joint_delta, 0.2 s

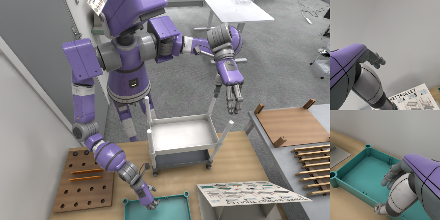R joints 40 24 -39 76 27 -42 49, 537 -112 78, 1 41 -91, 98 -16 -6, 38, tips 15 20 125, 21 73 126, 4 74 126, -12 74 122. L joints 90 61 -38 125 65 -82 40, 481 199 576, 33 -9 -94, -91 24 -34, 96, tips 15 12 123, 23 -106 124, 6 -106 125, -10 -40 66. Torso joints 499. Base. Camera 722 -150 989, -57 28 -77, 45 89 0

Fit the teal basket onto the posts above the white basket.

R490475508451474537513501t500500500i500500500m500500500r500500500 Lt500500500i500500500m500500500r500500500 B500500500
